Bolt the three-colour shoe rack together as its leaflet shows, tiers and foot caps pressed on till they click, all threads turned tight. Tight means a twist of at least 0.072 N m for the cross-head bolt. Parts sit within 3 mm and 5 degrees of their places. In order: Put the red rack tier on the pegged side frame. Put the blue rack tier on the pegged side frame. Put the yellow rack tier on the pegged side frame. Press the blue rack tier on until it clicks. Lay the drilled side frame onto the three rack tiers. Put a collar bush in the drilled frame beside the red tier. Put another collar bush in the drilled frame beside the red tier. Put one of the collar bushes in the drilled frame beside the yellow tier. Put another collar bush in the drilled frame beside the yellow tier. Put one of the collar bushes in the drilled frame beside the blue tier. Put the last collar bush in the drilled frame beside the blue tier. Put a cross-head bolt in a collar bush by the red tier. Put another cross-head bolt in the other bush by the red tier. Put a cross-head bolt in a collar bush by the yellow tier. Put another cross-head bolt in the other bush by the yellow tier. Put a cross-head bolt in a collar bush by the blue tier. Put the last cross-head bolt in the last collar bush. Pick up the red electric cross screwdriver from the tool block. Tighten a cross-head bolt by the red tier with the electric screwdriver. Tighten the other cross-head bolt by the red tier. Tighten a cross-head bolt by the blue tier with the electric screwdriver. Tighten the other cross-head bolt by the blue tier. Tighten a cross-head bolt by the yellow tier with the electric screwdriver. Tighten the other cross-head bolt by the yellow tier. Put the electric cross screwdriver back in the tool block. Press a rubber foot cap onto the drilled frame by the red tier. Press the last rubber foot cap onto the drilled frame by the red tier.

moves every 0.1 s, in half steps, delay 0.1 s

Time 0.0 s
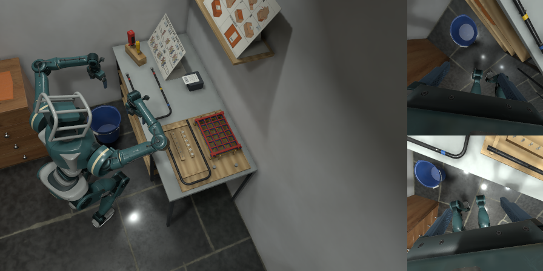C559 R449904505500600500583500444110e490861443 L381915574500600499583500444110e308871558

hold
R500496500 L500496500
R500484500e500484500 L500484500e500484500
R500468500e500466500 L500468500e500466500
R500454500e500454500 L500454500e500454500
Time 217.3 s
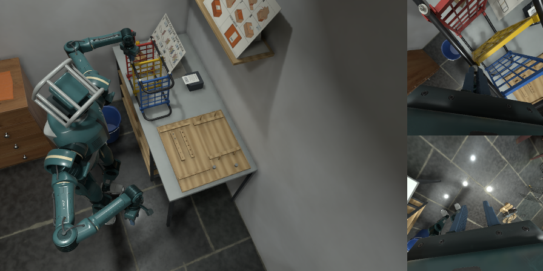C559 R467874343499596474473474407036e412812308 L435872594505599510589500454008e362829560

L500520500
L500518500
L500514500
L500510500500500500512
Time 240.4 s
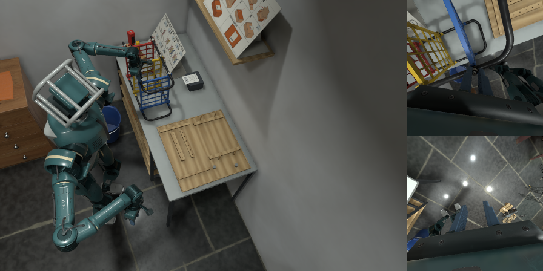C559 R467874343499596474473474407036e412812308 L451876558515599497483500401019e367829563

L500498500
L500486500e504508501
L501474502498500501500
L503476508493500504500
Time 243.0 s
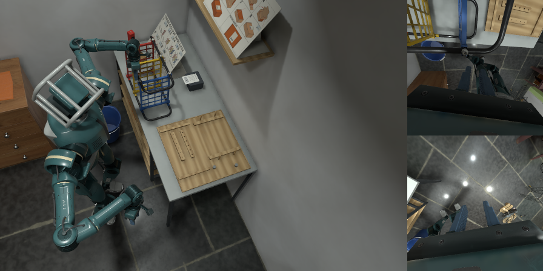C559 R467875344499597474473475407036e412812309 L446866552504597476527476407020e369827565

B493522515
B492527518
B491531521
B489534523
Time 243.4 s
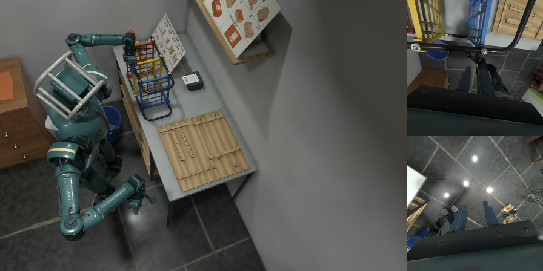C559 R470874360501596474478474406036e417812322 L437866567505597476532476409020e360827576

B488536524
B488536524
B489535524
B490533523
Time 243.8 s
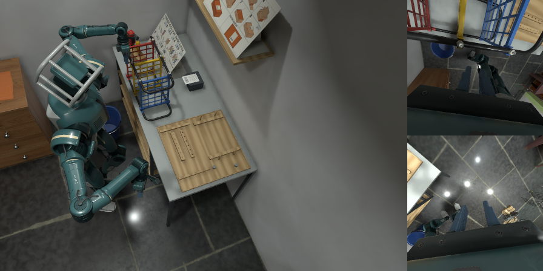C559 R472874380502596474484474405036e421812336 L426866584507597476538476411020e350827586

B491530521
B492525518
B493520514
B495515510
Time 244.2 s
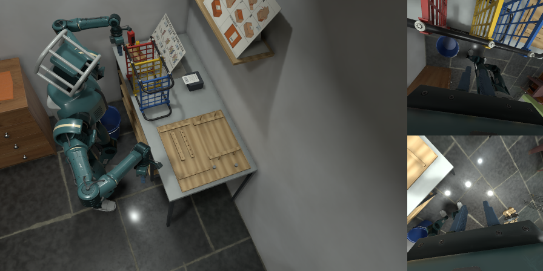C559 R473874397504596474490474404036e425812351 L416866598508597477543475413020e339827597

B498509505
hold
hold
hold
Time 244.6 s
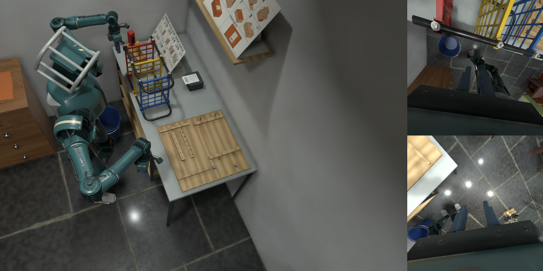C559 R473874401504596474491474404036e426812356 L413866602509597477544476414020e335827600

hold
hold
hold
hold
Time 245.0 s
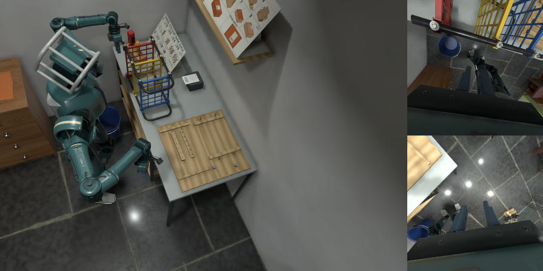C559 R473874401504596474491474404036e426812356 L413866601509597477544476414020e335827600

hold
R500508500e500508500 L500508500e500508500
R500524500e500524500 L500524500e500524500
R500542500e500540500 L500542500e500538500
R500550500e500546500 L500550500e499546498
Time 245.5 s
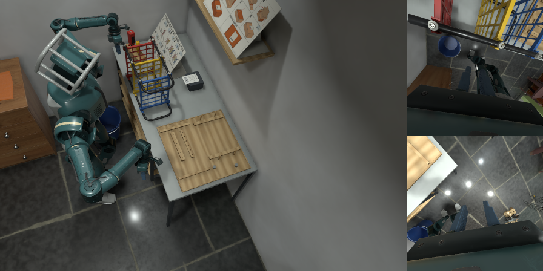C559 R473878401504596474491474404036e426814356 L413869601509597477544476414020e335829600

R500550500e500546500 L500550500e499546498
R500542500e500544500 L500542500e500544500
R500528500e500536500 L500528500e501538502
L500512500
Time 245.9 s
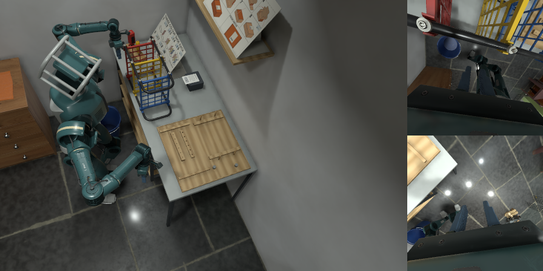C559 R473888401504596474491474404036e426824356 L413879601509597477544476414020e335838600

hold
R500500500
hold
hold
L503490516505494496540
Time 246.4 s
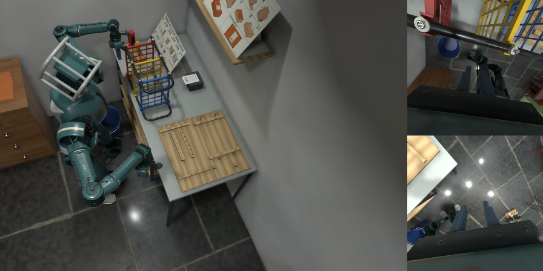C559 R473888401504596474491474404036e426826356 L413880601509597477544476414020e335841600

L507476533510486492540
L510464556515480489540
L514458571518476485534
L517458589519478487500e507504508
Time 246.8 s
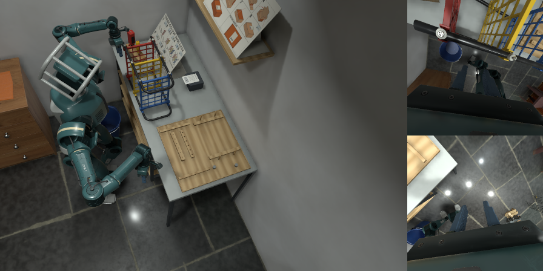C559 R473888401504596474491474404036e426826356 L415875608515598484550479416040e335840600

L519462599518480490500e523498518
L523476604513486496500e537490528
L526492607511492501500e547484533
L526504607508496506500e556488536
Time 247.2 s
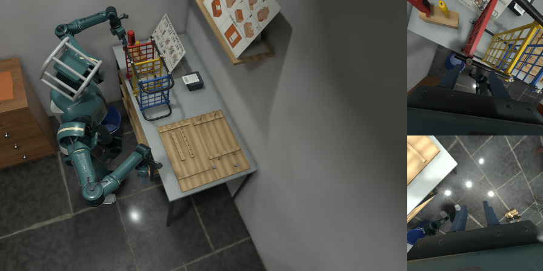C559 R473888401504596474491474404036e425826356 L419867628523597498560484422065e339839603

L525508606507498508500e563490536
L523516606507498508500
L521522605507498508500
L521534599504500507500
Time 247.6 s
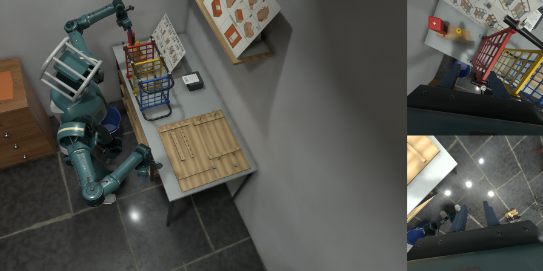C559 R473888401504596474491474404036e426826356 L424870653518598504563491423065e355837612

L521548592502500506500
L520566584
L514578573504502501500
L502580567511502496500
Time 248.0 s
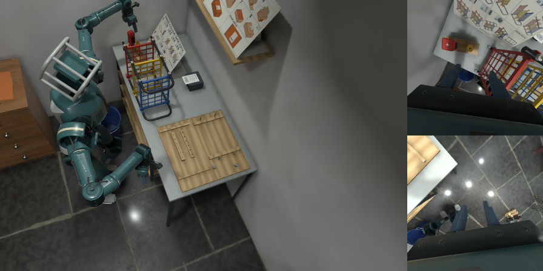C559 R473888401504596474491474404036e425826356 L428879669515599504564493423065e366836615

L484574566518500492500
L464564561523498486500
L450554553526498483500
L449550536523498482500
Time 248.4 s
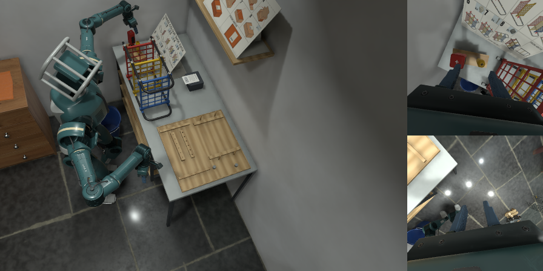C559 R473888401504596474491474404036e425826356 L424895685522596517564499423065e364837615

L458550520518498483500
L478550510508500487500
L495546504
L503528501501500496500
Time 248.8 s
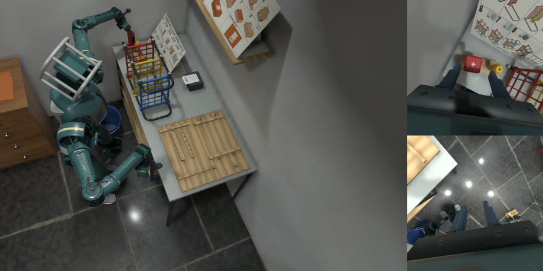C559 R473888401504596474491474404036e425826356 L417905689532591527564500423065e358838613

L502510499
hold
hold
hold
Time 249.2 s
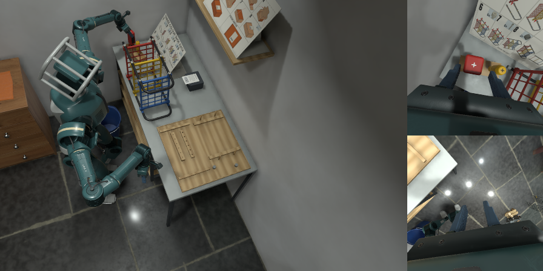C559 R473888401504596474491474404036e426826356 L417908689533590527564500423065e358839613

hold
hold
hold
L502500499
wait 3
L505518509500502500500
L508536518
L513544519499502503500
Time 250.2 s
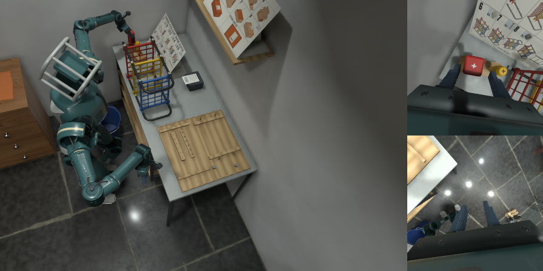C559 R473888401504596474491474404036e426826356 L418910690533590527564500423065e360839613

L513540514
L512534511
L508526510
L504516505
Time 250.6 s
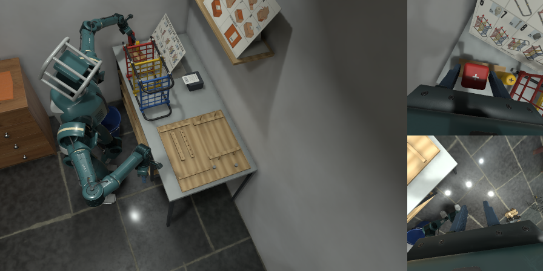C559 R473888401504596474491474404036e426826356 L420918693532591526563500422065e369841616

hold
L500500500
L500500500500500500460
L500500500500500500460
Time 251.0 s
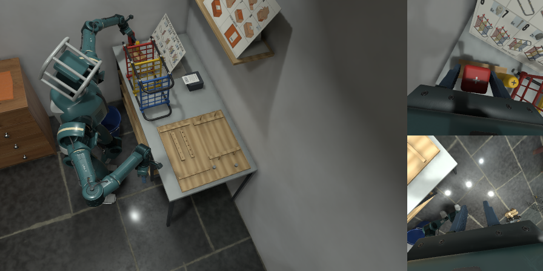C559 R473888401504596474491474404036e426826356 L421919694532591527563500423064e371841616

L500500500500500500460
L500500500500500500460
L500500500500500500460
L501500497499500498490
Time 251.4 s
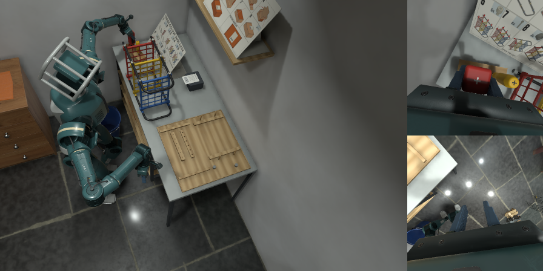C559 R473888401504596474491474404036e425826356 L421919694532591527563501423042e371841616

L502496499499500498490
L502478499500500500490
L502454499
L500434500
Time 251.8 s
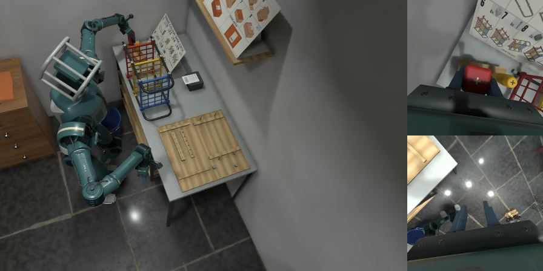C559 R473888401504596474491474404036e426826356 L421915694532591527563501423042e369841616

L500424500
L498424501
L498426501e481502494
L489426498503500497500e468500492
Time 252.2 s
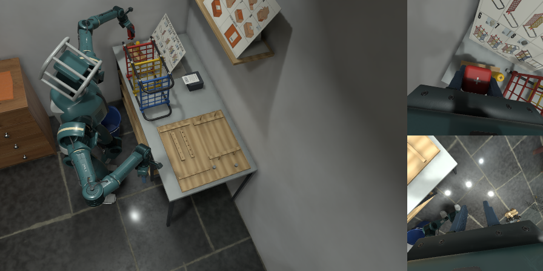C559 R473888401504596474491474404036e426826356 L421902694532591527563500423042e365839615

L481424487506502494500e448494484
L471424463508506487500e418496469
L471422440511510482500
L473420427509512482500
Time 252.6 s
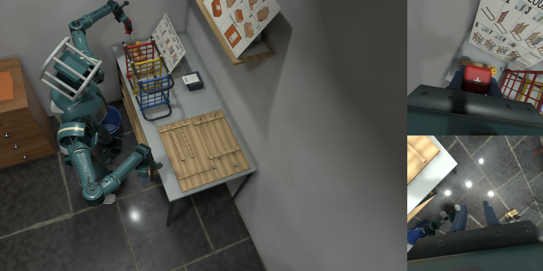C559 R473888401504596474491474404036e426827356 L416886689539587530561500421042e354839611

L479416427506512487500
L486408433502510493500
L491404437501508497500
L498402439499508503500
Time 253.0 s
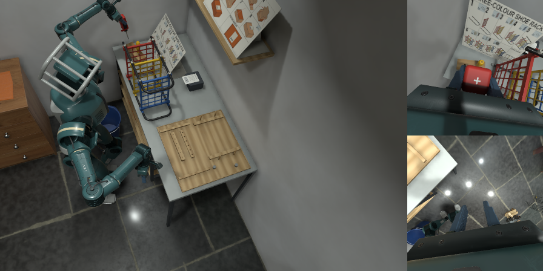C559 R473888401504596474491474404036e426826356 L412868674547583530555499417042e338838602

L504402437497508503500
L510404435497508503500e499478498
L514406434499508504500e505482503
L517410431502506506500e504476501
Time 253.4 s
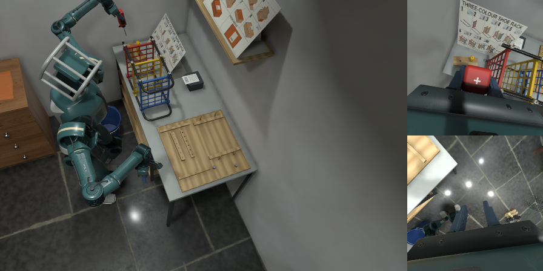C559 R473888401504596474491474404036e426826356 L413845659546585527550500414042e336831600

L518414428504504505500
L521422419501504504500
L523434412496504506500
L525458411491504510500
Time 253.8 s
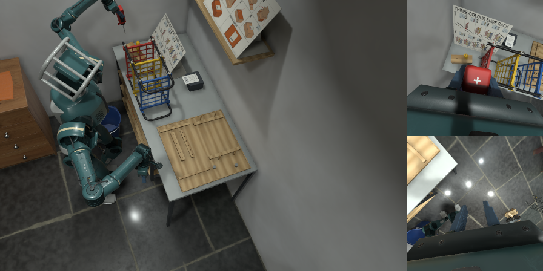C559 R473888401504596474491474404036e426826356 L416830645544586527548503412042e337826600

L523480418489504512500
L516506442491502510500
L510520467493502504500
L504518488
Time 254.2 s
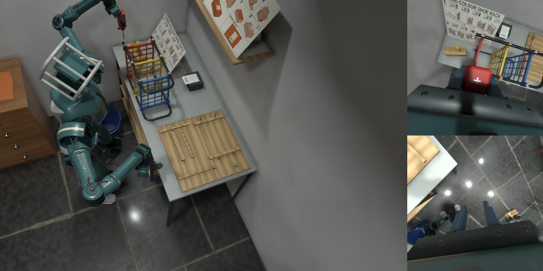C559 R473888401504596474491474404036e426826356 L420828631537590521547501412042e339821601

L501506496498500501500
L501500497498500501500
hold
hold
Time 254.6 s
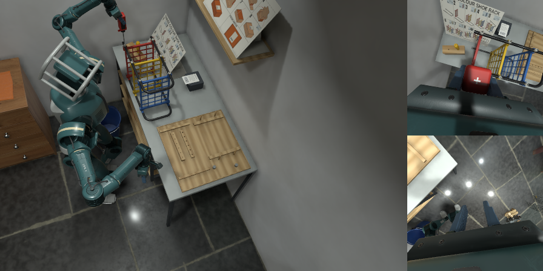C559 R473888401504596474491474404036e426826356 L420830630537591520546500411042e339822601

L501508496498500501500
L500516494
L500516494499500503500
L499510498
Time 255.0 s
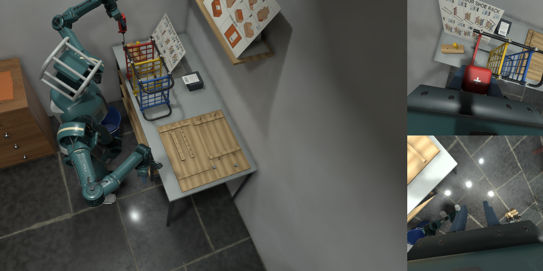C559 R473888401504596474491474404036e426826356 L420832629537591519546500411042e339823601

L499508498
L500508500
L500508500
L500512500
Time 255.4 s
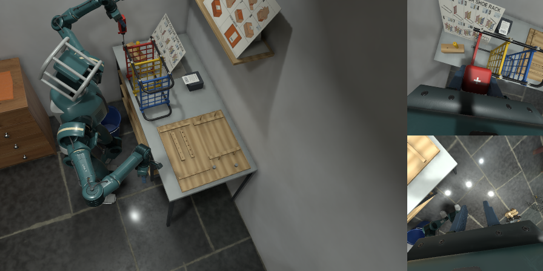C559 R473888401504596474491475404036e426826356 L420833629536591519547500411042e338823600

hold
L502512499
hold
hold
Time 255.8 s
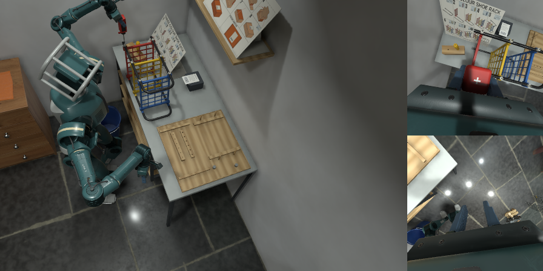C559 R473888401504596474491474404036e426826356 L420833629538590521547501412042e337823600

hold
L501512502
hold
hold
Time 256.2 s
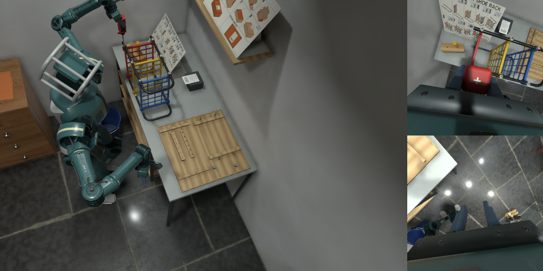C559 R473888401504596474491474404036e426826356 L420833629536591519547501412042e338823600

hold
hold
hold
L501512504
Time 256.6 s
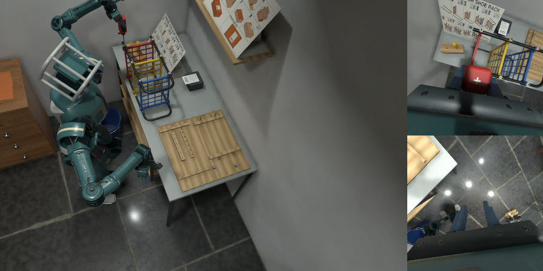C559 R473888401504596474491475404036e426826356 L420834628537591519547499411042e338823600

L503512503500502500500
hold
hold
L500512500497502503500
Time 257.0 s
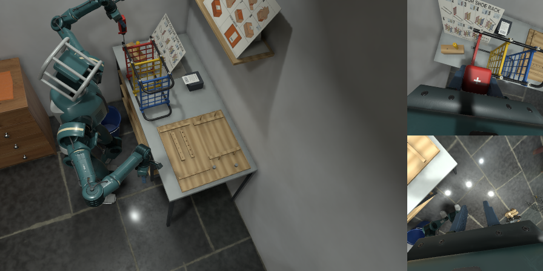C559 R473888401504596474491475404036e426826356 L420834629538591519546499411042e338823600

hold
hold
L505512503499502498500
hold
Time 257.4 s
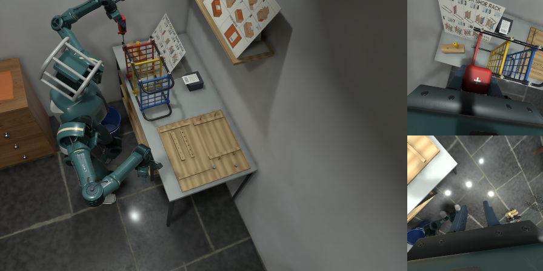C559 R473888401504596474491474404036e426826356 L420834629537591520545501411042e338823600

hold
L501512502499502503500
hold
hold
